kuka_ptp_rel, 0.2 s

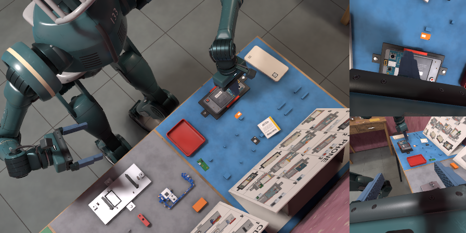R joints -13 32 43 139 -66 89 -49, 287 -232 201, 35 88 -32, 94 -30 18, 110. L joints 58 55 -62 118 -121 88 53, 461 230 52, 32 -1 -95, -6 -100 -1, 0. Torso joints 330. Base. Camera 791 -321 1400, -29 24 -93, 73 68 -5

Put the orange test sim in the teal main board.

L: PTP_REL {A1 3.39, A2 -6.07, A3 -0.51, A4 -10.11, A5 4.74, A6 4.71, A7 -4.44}
